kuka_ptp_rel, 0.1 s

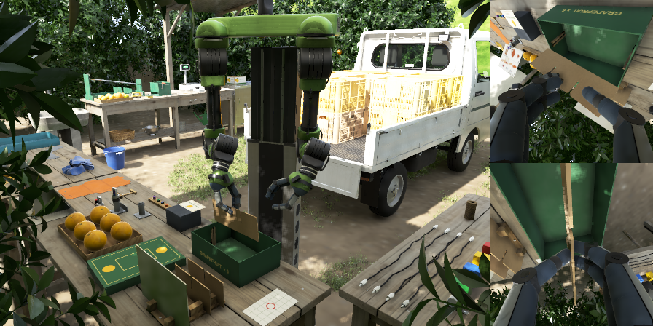R joints -36 -4 116 -21 -81 -112, 432 33 1027, 4 38 -93, -89 43 14, 0, tips 0 -7 145, 12 7 146, -12 7 146. L joints 20 -23 132 21 -81 -126, 384 173 1067, 23 -75 -62, 59 61 -53, 28, tips 0 23 146, 12 -22 147, -12 -22 147. Torso joints 783. Base. Camera 1523 578 1590, -87 -39 -30, -41 91 -1

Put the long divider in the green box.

R: PTP_REL {A1 -0.35, A2 0.10, A3 -0.72, A4 -0.54, A5 0.35, A6 -0.17}
L: GRIP(28.3)
